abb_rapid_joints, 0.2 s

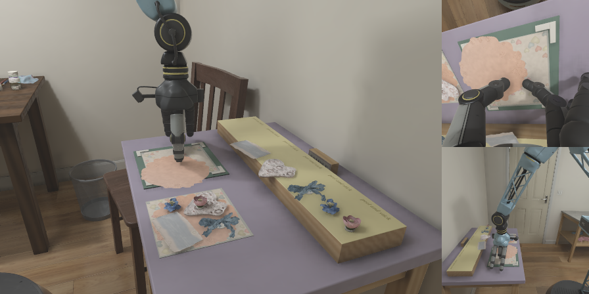R joints -27 49 -20 107 18 28 -93, 680 94 32, 0 -13 -99, -1 99 -13, 25, tips 0 -23 176, 30 125 157, 0 25 179, -30 123 158. Torso joints 558. Base. Camera 708 -638 373, 10 90 -42, 99 -10 1
MoveAbsJ [-27.4,49.5,-20.3,107.2,17.9,28.2,-92.7], vmax, fine, tool0;
g_MoveTo 24.6;
Set_thumb [0.0,-23.2,175.7];
Set_index [30.3,124.9,156.7];
Set_middle [0.0,24.7,179.2];
Set_ring [-30.3,123.4,158.2];
Set_torso [557.6];
Set_base [0.0,0.0,0.0];

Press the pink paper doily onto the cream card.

MoveAbsJ [-27.5,49.6,-20.9,107.3,17.5,28.2,-92.6], vmax, fine, tool0;
g_MoveTo 9.6;
Set_thumb [0.0,-23.0,175.8];
Set_index [30.3,125.1,156.4];
Set_middle [0.0,-2.1,169.3];
Set_ring [-30.3,124.5,156.9];
